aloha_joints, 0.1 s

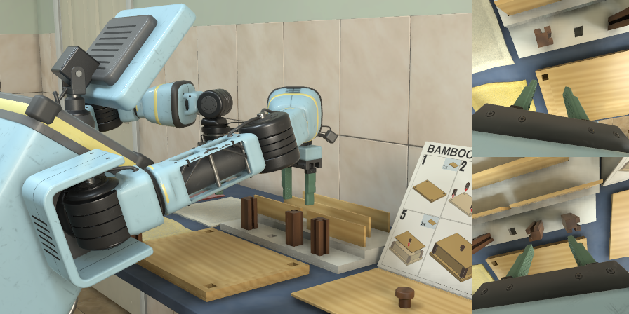R joints 140 10 -96 56 -75 96 -134, 636 -79 142, 0 0 -100, 0 -100 0, 68. L joints 144 29 -99 87 107 -92 32, 561 143 138, 0 -1 -100, -43 -90 1, 53. Torso joints 294. Base. Camera -349 -1274 503, 56 81 -17, 82 -57 -2
[2.512, 0.505, -1.723, 1.524, 1.875, -1.601, 0.554, 0.48, 2.438, 0.170, -1.683, 0.979, -1.313, 1.669, -2.335, 0.62, 0.294, 0.000, 0.000, 0.000]

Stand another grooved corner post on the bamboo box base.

[2.493, 0.440, -1.729, 1.370, 1.859, -1.606, 0.623, 0.48, 2.427, 0.115, -1.683, 0.903, -1.318, 1.670, -2.355, 0.58, 0.294, 0.000, 0.000, 0.000]
